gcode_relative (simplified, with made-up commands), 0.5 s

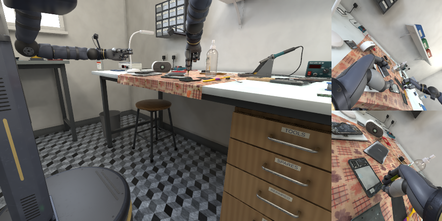R 606 -139 817, 10 12 -99, 76 63 15, 3, tips 16 38 124, 24 58 126, 6 54 124, -10 43 56, -22 42 51. L 470 230 905, 29 -96 0, -96 -29 0, 35, tips 15 -22 124, 24 -72 125, 6 -72 125, -10 -40 66, -22 -39 59. Base. Camera -69 -724 856, 63 72 -29, 75 -66 0

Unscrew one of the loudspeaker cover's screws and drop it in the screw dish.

T1 G91 G1 X1.9 Y-1.3 Z-0.2 A-0.2 B-0.2 C19.7 S0.0
T1 M100 (thumb) 0.5 1.0 0.1
T1 M100 (index) -0.2 -1.4 -0.2
T2 G91 G1 X0.0 Y0.0 Z0.0 A0.0 B0.0 C0.0 S34.6
